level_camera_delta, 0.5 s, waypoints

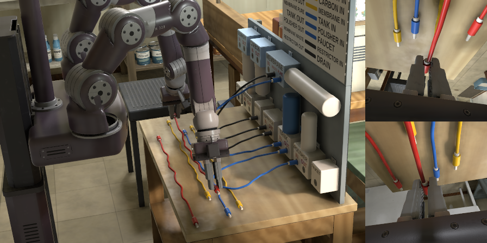R 39 828 1428, 9 91 -40, 97 0 22, 12. L -80 827 1941, -7 91 40, -98 1 -20, 12. Base. Camera 903, -3 40 91, 100 6 0

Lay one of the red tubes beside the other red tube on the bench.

R458555499500499500488 L457555499500499500488 B500500500
